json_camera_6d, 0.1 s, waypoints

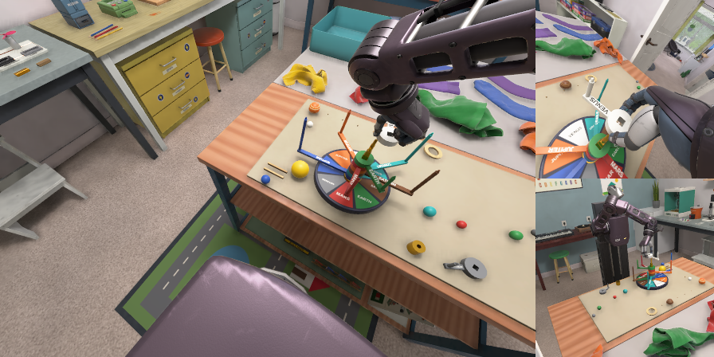R 257 -91 422, 6 34 94, 97 22 -14, 36, tips 14 15 104, 20 64 105, 6 64 105, -8 36 46, -18 36 43. Base. Camera 514, 0 -53 -85
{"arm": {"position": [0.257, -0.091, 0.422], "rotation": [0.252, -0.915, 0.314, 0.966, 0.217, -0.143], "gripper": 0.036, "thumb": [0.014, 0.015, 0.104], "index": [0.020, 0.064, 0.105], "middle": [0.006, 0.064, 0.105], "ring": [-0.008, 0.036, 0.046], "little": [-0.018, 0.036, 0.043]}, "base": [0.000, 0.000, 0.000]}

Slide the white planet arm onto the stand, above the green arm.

{"arm": {"position": [0.245, -0.095, 0.426], "rotation": [0.363, -0.884, 0.295, 0.928, 0.314, -0.203], "gripper": 0.022, "thumb": [0.019, 0.060, 0.082], "index": [0.017, 0.039, 0.097], "middle": [0.005, 0.042, 0.096], "ring": [-0.008, 0.036, 0.047], "little": [-0.018, 0.035, 0.043]}, "base": [0.000, 0.000, 0.000]}
